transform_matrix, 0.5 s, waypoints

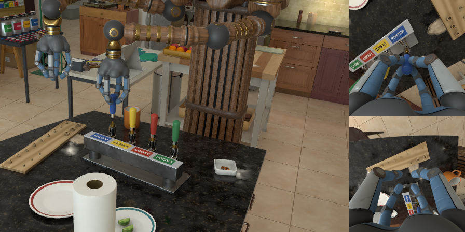R 782 -472 302, 0 0 -100, -49 87 0, 42, tips 0 -31 179, 31 0 179, 1 31 178, -31 0 179. L 784 -172 258, 0 0 -100, 15 -99 0, 22, tips 0 21 178, 20 0 179, 0 -21 178, -22 0 178. Base. Camera 2074 653 860, -85 -36 -40, -42 90 8
right matrix: -0.870 -0.493 0.001 0.782 -0.493 0.870 -0.001 -0.472 0.000 -0.001 -1.000 0.302; gripper: 0.042; thumb: 0.000 -0.031 0.179; index: 0.031 0.000 0.179; middle: 0.001 0.031 0.178; ring: -0.031 0.000 0.179
left matrix: 0.989 0.151 -0.002 0.784 0.151 -0.989 0.001 -0.172 -0.001 -0.002 -1.000 0.258; gripper: 0.022; thumb: 0.000 0.021 0.178; index: 0.020 0.000 0.179; middle: 0.000 -0.021 0.178; ring: -0.022 0.000 0.178
base: 0.000 0.000 0.000

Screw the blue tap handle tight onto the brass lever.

right matrix: -0.869 -0.494 0.000 0.782 -0.494 0.869 -0.001 -0.472 0.000 -0.001 -1.000 0.302; index: 0.030 -0.001 0.179; middle: 0.002 0.031 0.179
left matrix: 0.988 0.151 -0.005 0.784 0.151 -0.988 -0.004 -0.172 -0.006 0.003 -1.000 0.236; gripper: 0.008; thumb: -0.002 0.010 0.172; index: 0.004 0.000 0.170; middle: -0.001 -0.004 0.169; ring: -0.004 0.000 0.169
